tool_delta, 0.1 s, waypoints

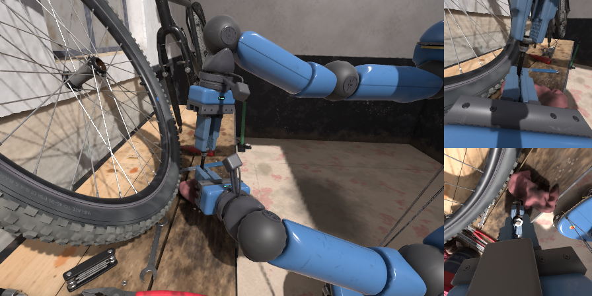R -31 218 504, -14 99 -10, 69 17 70, 18. L -37 288 489, -47 3 88, 87 17 46, 7. Camera 373, 1 41 91, 100 -3 0

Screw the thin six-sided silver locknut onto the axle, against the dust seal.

R500500500500500548498 L500501501501500500493
